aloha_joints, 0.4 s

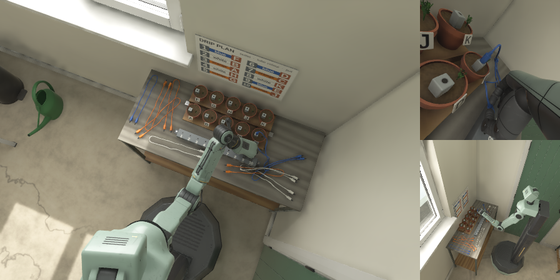R joints 8 19 98 -39 -106 53, 579 -188 38, -14 -3 -99, 21 -98 0, 0, tips 22 41 128, 25 68 130, 8 52 87, -13 49 77. Torso joints 566. Base. Camera 231 -148 1519, 22 10 -97, 38 -92 0
[0.132, 0.333, 1.702, -0.682, -1.843, 0.926, 0.00, 0.022, 0.041, 0.128, 0.025, 0.068, 0.130, 0.008, 0.052, 0.087, -0.013, 0.049, 0.077, 0.566, 0.000, 0.000, 0.000]

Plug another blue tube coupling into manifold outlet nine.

[0.132, 0.333, 1.702, -0.682, -1.843, 0.926, 0.01, 0.024, 0.054, 0.121, 0.028, 0.054, 0.123, 0.008, 0.051, 0.081, -0.013, 0.049, 0.073, 0.566, 0.000, 0.000, 0.000]
